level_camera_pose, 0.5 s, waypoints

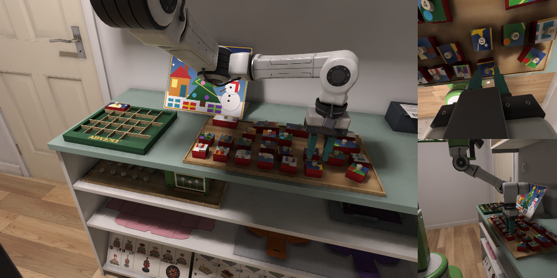R 292 396 568, 0 100 0, 98 0 -21, 30. Base. Camera 467, 0 52 85, 100 0 0
R573599392500600500598500479030 B500500500

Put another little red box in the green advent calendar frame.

R573604392500600500598500479030
